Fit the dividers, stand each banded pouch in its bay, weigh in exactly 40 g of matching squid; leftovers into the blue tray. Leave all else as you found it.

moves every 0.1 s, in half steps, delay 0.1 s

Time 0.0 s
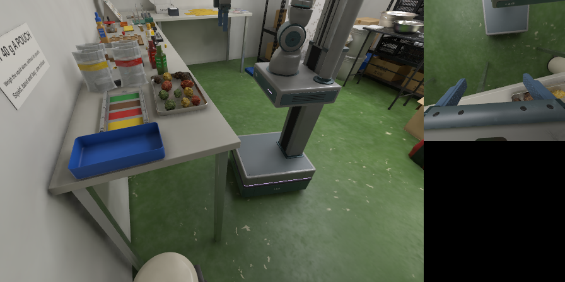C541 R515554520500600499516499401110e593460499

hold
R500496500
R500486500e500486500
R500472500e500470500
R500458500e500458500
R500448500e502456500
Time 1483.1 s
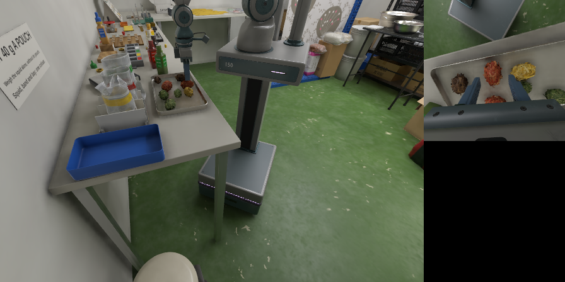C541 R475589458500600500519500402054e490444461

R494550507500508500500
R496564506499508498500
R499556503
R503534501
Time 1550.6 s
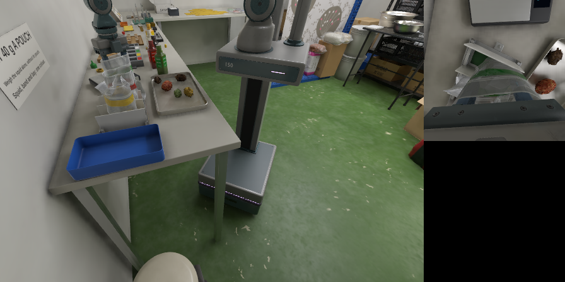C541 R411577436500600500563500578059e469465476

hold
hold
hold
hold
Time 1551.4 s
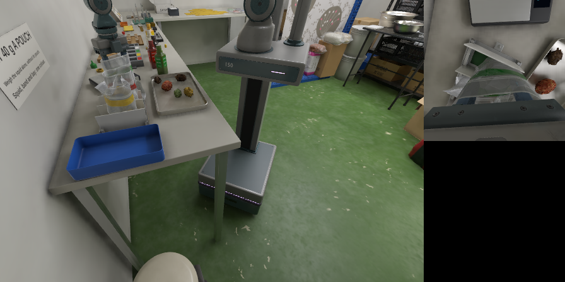C541 R411577436500600500563500578059e469465476

hold
hold
R500500500500500500490
R500500500500500500490
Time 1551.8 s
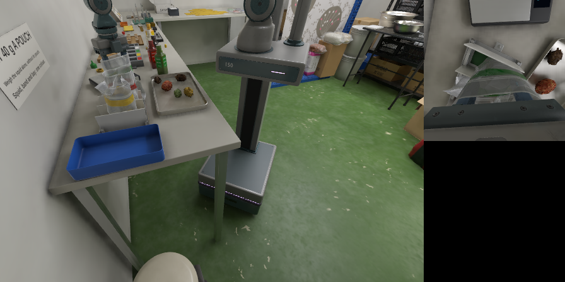C541 R411577436500600500563500578059e469465476

R500500500500500500490
R500500500500500500490
hold
hold
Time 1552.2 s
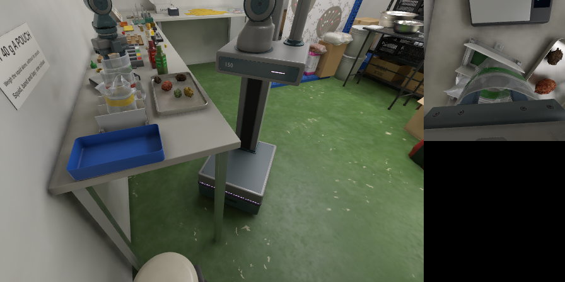C541 R411577436500600500563500578049e469465476

hold
hold
hold
R503478501
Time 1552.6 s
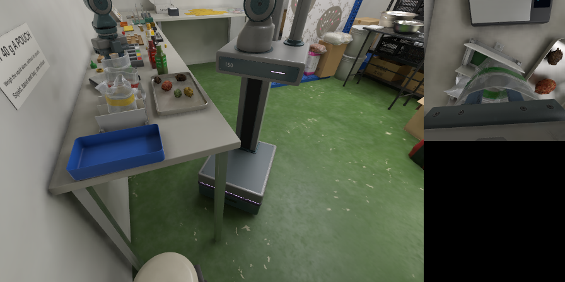C541 R411577436500600500563500578039e469465476

R503448501
R504416498
R504398498
R490414513500508500500
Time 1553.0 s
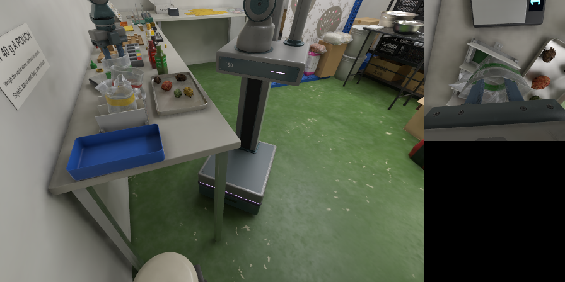C541 R412571436500600500563500578039e473460477

R476448534499520498500
R462486553499532498500
R454508561500536500530
R453524562500538500500
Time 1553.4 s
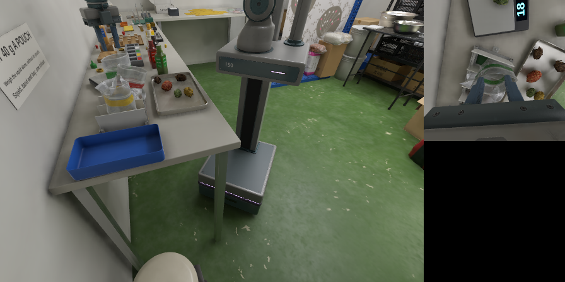C541 R408556442500600500572500570039e476457479

R452536564500540500500
R451548567500540500500e467546521
R450552565500538500500e466552521
R452554564500538500500
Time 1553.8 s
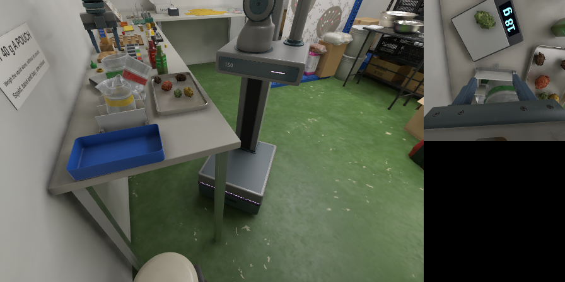C541 R398563455500600500588500547069e471464482

R452554564501538502500
R453554562501538502500
R453554562501538502500
R456550558500536500500
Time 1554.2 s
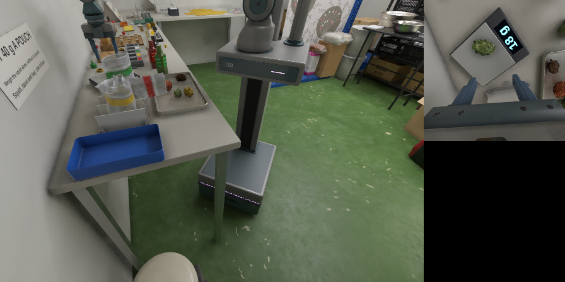C541 R388574468500600500598500522069e464475485

R463542551500530500500
R478526534501520502500
R490512513
hold
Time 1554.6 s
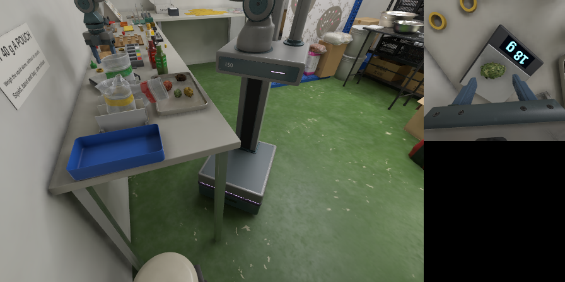C541 R380582478500600500600500501069e459487487

R500500500500500500500
hold
hold
hold
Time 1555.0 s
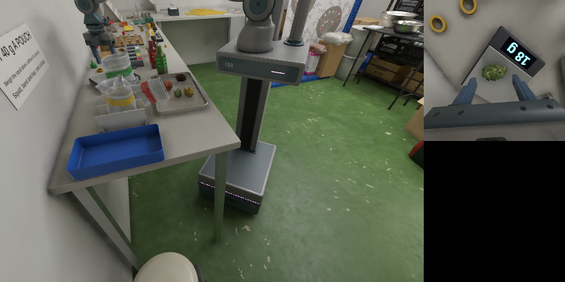C541 R380583479500600500600500500069e459487487

hold
hold
hold
hold
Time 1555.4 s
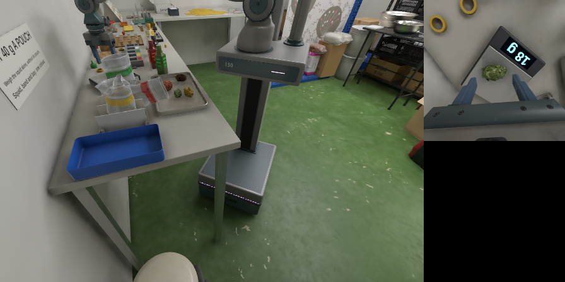C541 R380583479500600500600500500069e459487487

hold
hold
hold
R500524500
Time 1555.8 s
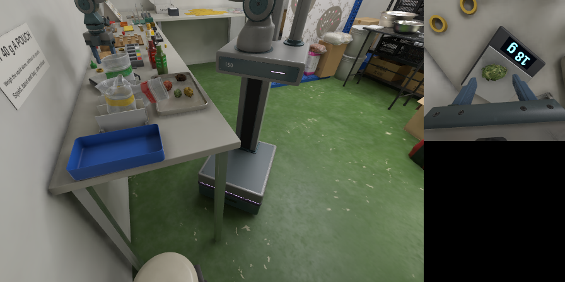C541 R380583478500600500600500500069e459487487

R499548503
R499562503500502500500
R497554503
R501534502
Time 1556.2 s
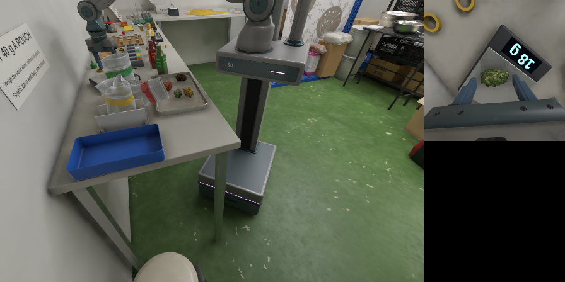C541 R379590479500600500600500500069e457492487

R501514502
hold
R500498500500500500480
hold
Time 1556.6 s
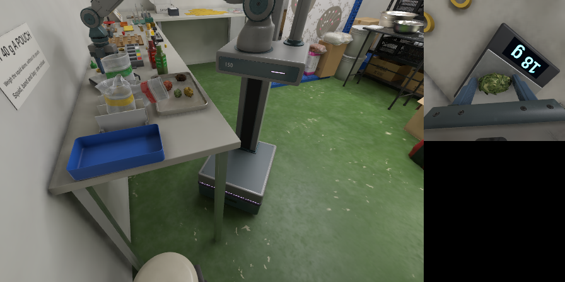C541 R379595479500600500600500499069e457494487

R500500500
hold
hold
hold
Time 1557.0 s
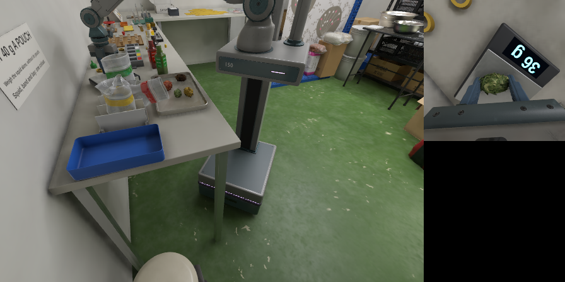C541 R379595479500600500600500499051e457494487

hold
R501468497
R506434493500498500500
R518410477500490500500
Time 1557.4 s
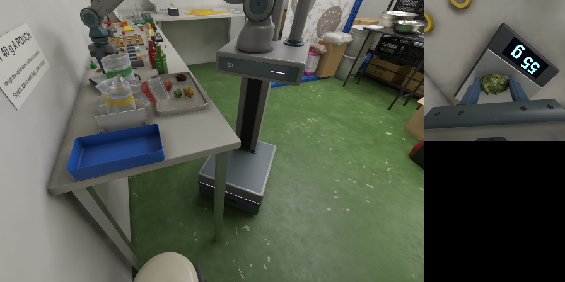C541 R379593479500600500600500499051e457493487

R536412458500478500500
R547420438500468500500
R555426430500464500500e539422490
R560432426501462497500e541430489
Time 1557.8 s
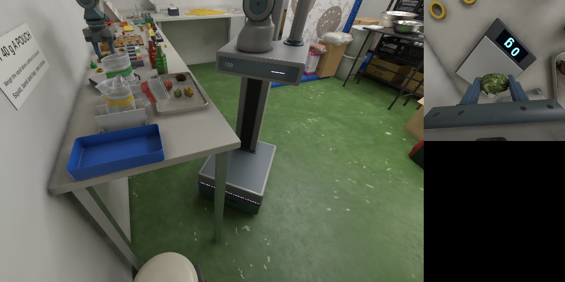C541 R384578473499600500600501509051e463477485

R560432426501460497500
R561434424499460498500
R561438424500460500500
R561450425500460500500
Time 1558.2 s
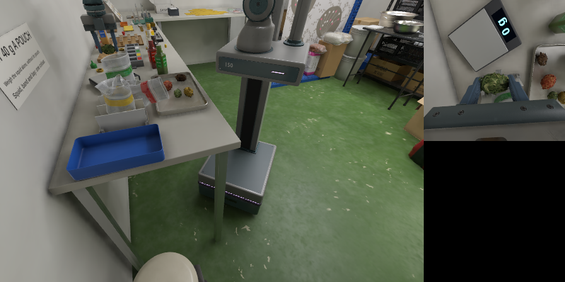C541 R398562457500600500592500539051e472463482

R561462425499460498500
R560478426499460498500
R558488427499462498500
R553494431500464500500
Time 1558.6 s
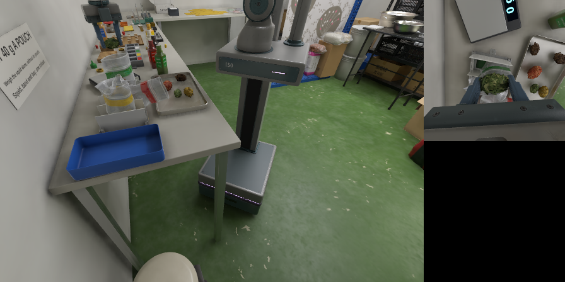C541 R410554442500600500577500563051e479454478

R545496443500470500500
R528498468500482500500
R512500486
hold
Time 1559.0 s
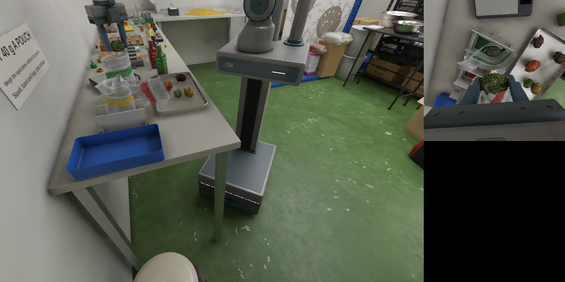C541 R420553430500600500563500578051e482451474

hold
hold
hold
hold
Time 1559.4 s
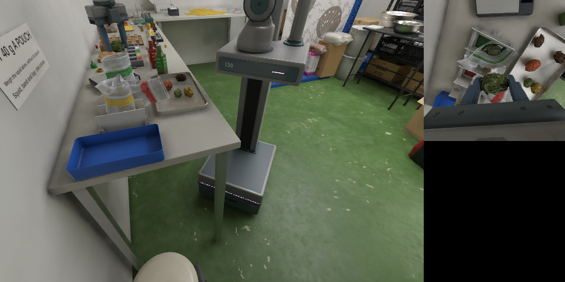C541 R420553430500600500562500578051e482451474

hold
hold
hold
hold
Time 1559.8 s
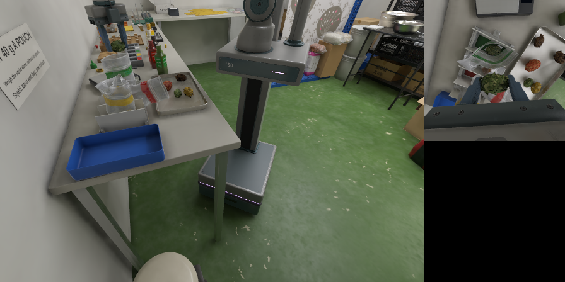C541 R420553430500600500562500578051e482451474

hold
hold
hold
hold
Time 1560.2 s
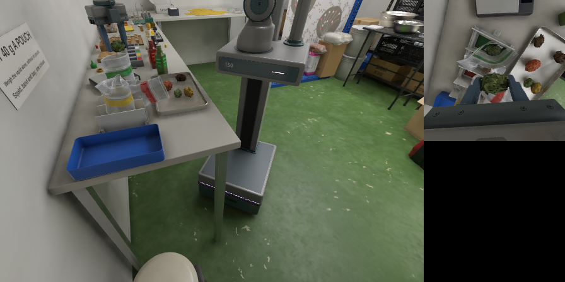C541 R420553430500600500562500578051e482451474

hold
hold
hold
hold
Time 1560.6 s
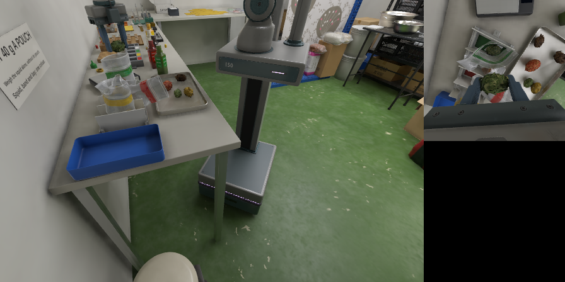C541 R420553430500600500562500578051e482451474

hold
hold
hold
hold
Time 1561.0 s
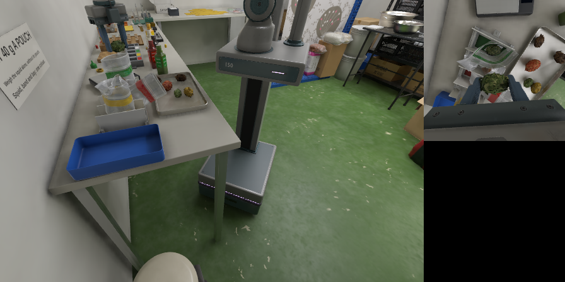C541 R420553430500600500562500578051e482451474

hold
hold
hold
hold
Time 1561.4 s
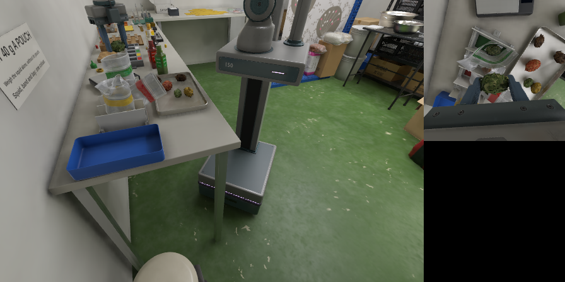C541 R420553430500600500562500578051e482451474

hold
hold
hold
hold
